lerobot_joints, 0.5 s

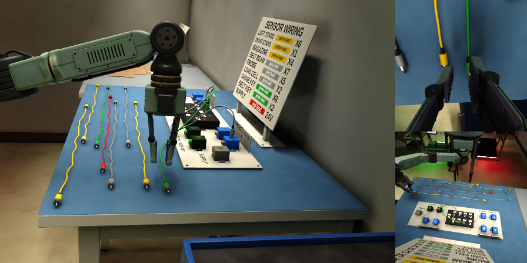R joints 60 107 -80 47 -92 108 -98, 753 -406 73, -2 -13 -99, 100 -9 -1, 20. Torso joints 519. Base. Camera 655 -1184 397, 21 92 -32, 98 -19 9
{"j1.pos": 59.7, "j2.pos": 106.8, "j3.pos": -79.9, "j4.pos": 46.7, "j5.pos": -91.8, "j6.pos": 108.2, "j7.pos": -98.1, "grip.pos": 16, "t1.pos": 519.4, "forward.pos": 0.0, "left.pos": 0.0, "turn_left.pos": 0.0}

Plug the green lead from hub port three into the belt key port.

{"j1.pos": 59.4, "j2.pos": 105.7, "j3.pos": -81.3, "j4.pos": 47.4, "j5.pos": -93.9, "j6.pos": 104.8, "j7.pos": -104.7, "grip.pos": 16, "t1.pos": 519.5, "forward.pos": 0.0, "left.pos": 0.0, "turn_left.pos": 0.0}
